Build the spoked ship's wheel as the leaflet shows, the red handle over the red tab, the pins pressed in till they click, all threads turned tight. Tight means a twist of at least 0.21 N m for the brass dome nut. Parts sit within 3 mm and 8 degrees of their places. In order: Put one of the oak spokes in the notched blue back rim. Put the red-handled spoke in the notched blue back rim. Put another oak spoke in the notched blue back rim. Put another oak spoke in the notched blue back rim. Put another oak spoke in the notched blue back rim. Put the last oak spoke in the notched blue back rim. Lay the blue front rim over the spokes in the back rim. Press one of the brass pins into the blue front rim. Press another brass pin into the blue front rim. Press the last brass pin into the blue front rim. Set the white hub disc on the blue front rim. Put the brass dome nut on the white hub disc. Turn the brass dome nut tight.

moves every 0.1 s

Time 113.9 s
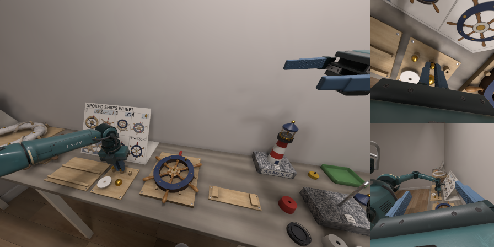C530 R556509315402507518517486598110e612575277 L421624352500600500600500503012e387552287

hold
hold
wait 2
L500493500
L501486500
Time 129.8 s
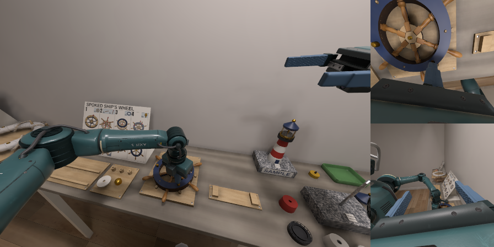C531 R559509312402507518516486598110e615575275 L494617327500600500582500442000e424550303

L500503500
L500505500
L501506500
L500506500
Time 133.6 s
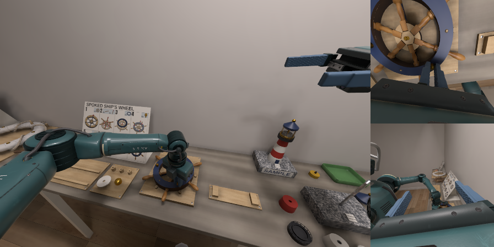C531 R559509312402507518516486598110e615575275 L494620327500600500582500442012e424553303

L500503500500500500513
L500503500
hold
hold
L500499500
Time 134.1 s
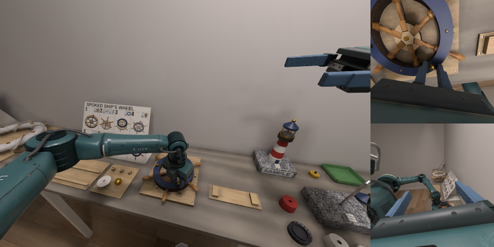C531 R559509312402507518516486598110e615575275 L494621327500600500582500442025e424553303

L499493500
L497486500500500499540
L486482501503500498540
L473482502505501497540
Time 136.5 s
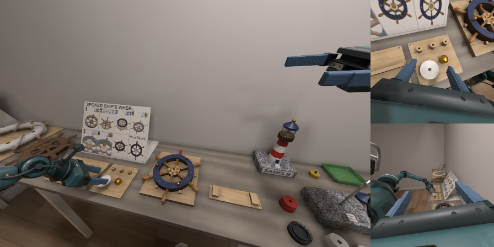C531 R559509312402507518516486598110e615575275 L412618334541579545574500433076e368550242

hold
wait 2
L500504501
L499509501
L499514501
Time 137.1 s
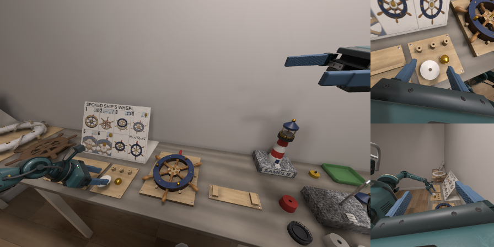C531 R559509312402507518516486598110e615575275 L412620335541579545574500433076e368551243

L500514501
L501512501
L500510500
hold
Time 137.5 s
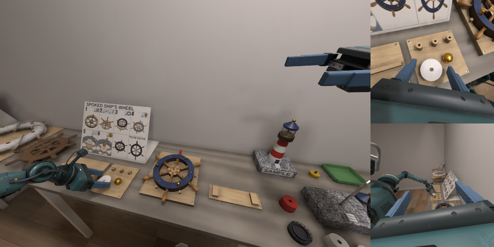C531 R559509312402507518516486598110e615575275 L412625335541579545574500433076e368552245

hold
L500500500
L500500500500500500460
L500500500500500500460
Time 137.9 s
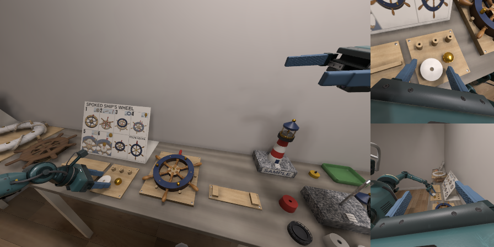C531 R559509312402507518516486598110e615575275 L412625335541579545574500433075e368552245

L500500500500500500460
L500500500500500500460
L500500500500500500490
L500500500500500500490
L500500500500500500490
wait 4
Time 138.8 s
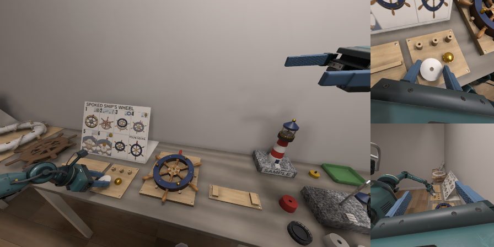C531 R559509312402507518516486598110e615575275 L412625335541579545574500433055e368552245

L500493500
L501485500
L506476501
L512471503e499492500
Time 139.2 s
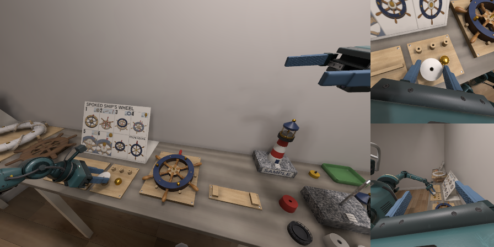C531 R559509312402507518516486598110e615575275 L413618335541579546574500433055e368551243

L524474504e501493507
L535481506
L544489507
L549494508
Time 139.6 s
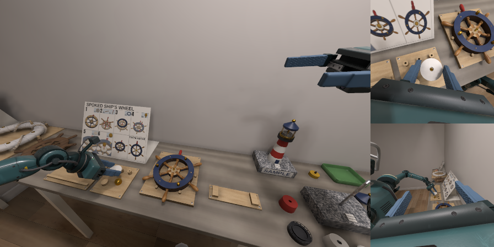C531 R559509312402507518516486598110e615575275 L429611338541579545574500433055e369550249

L551497508
L551499508
L551499508e517504537
L551499509e520504538
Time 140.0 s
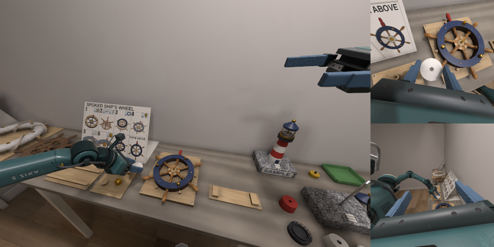C531 R559509312402507518516486598110e615575275 L451611342541579545574500433055e375552264

L551499509e523505538
L551499508e526506537
L550499508e529505536
L549500508e531505534
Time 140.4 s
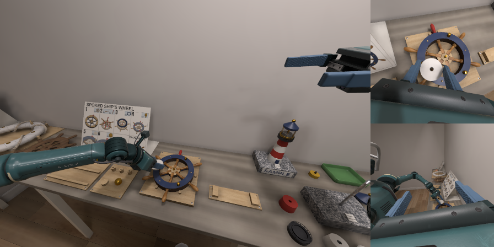C531 R559509312402507518516486598110e615575275 L473610345541579545574500433055e386554280

L544503507e530506529
L539506506
L528511504
L517513502
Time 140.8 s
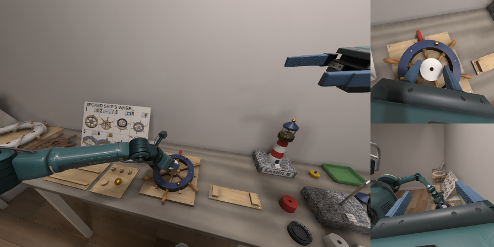C531 R559509312402507518516486598110e615575275 L487613347541579545574500433055e398557290

L507511501
L502507500
hold
hold
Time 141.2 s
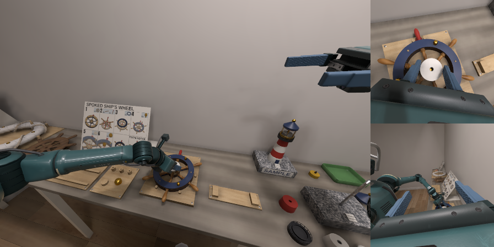C531 R559509312402507518517486598110e615575275 L489616348541579546574500433055e400559291

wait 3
L499503500
L498505501
L499506501
L500505500
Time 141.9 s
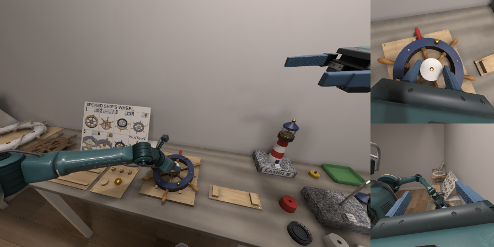C531 R559509312402507518516486598110e615575275 L489618348541579546574500433055e400560291

L500504499
L500504500
L500505500
L500506500
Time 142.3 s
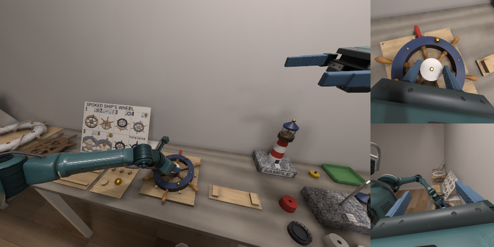C531 R559509312402507518516486598110e615575275 L489620348541579546574500433055e400561291

L500506500
L500506500
hold
hold
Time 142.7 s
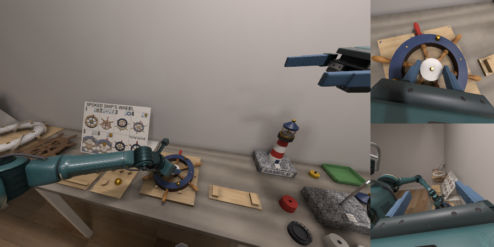C531 R559509312402507518516486598110e615575275 L489622348541579546574500433055e400562291

hold
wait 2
L500500500501500500511
hold
hold
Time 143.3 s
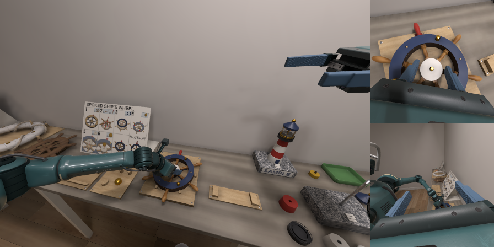C531 R559509312402507518516486598110e615575275 L489622348541579546574501433064e400563290

hold
L500496500
L500488500
L494483499498497501484
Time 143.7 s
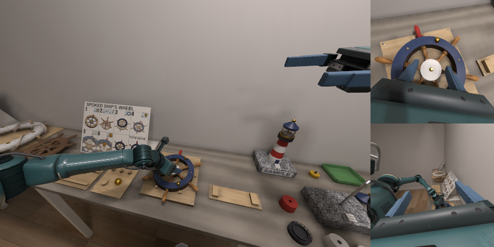C531 R559509312402507518516486598110e615575275 L488619348541579546574501433066e400562290

L484482497496491503500e494484499
L476486495494486505500
L472492494493484505500
L471497494492483505500
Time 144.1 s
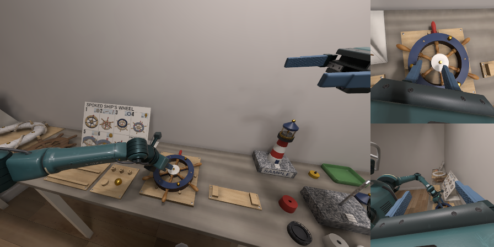C530 R556508315402507518517486598110e612574277 L475613349526585546586501449050e394555292

L471499494492483504500
L471499494492483504500
L471500494492483503500
L471501494491483503500
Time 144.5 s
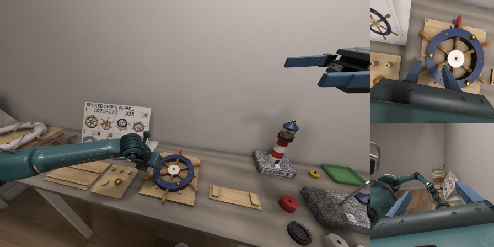C530 R556508315402507518517486598110e612574277 L463612346511591540596500473050e391553290

L471502494491483502500
L472501494491483502500e493493495
L472500494491483501500
L471500494491483500500
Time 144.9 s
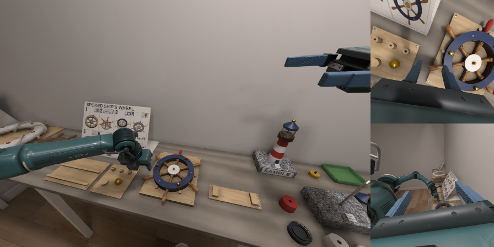C531 R559509312402507518516486598110e615575275 L453614340501596529600500498050e391552285

L471501494491483500500
L471501493491483500500
L472501494492483499500
L472501494492483498500
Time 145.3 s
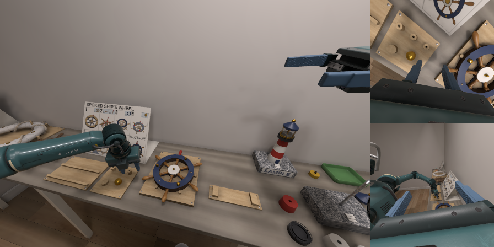C531 R559509312402507518516486598110e615575275 L441614338496599516597500524050e387552281

L471502493492483498500
L472504493491483497500
L473505494492483497500
L476508495494486497500
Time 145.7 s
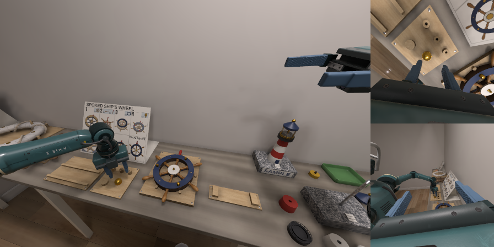C531 R559509312402507518516486598110e615575275 L429616335498600504588500547050e383552276

L483512496495490498500
L490512498497495499500
L497509499499498499500
L500504500
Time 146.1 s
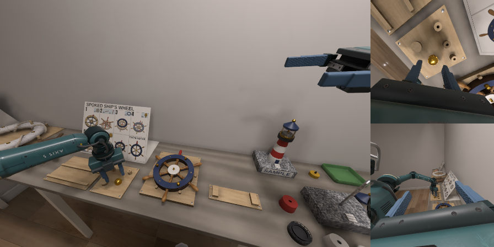C531 R559509312402507518516486598110e615575274 L425620334501600500584500554050e382554274

L500502500
hold
L500500500
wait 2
L500502500500503500492
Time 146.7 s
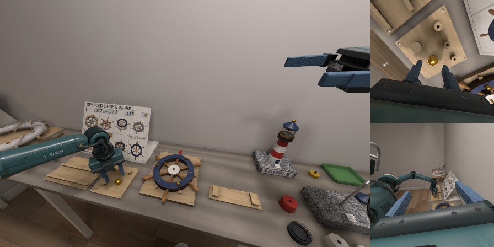C531 R559509312402507518516486598110e615575275 L425620334500600500584500554050e382554274

L500504501500506500500
L500507501500509500500
L501510501500512500500
L501513500500510500500
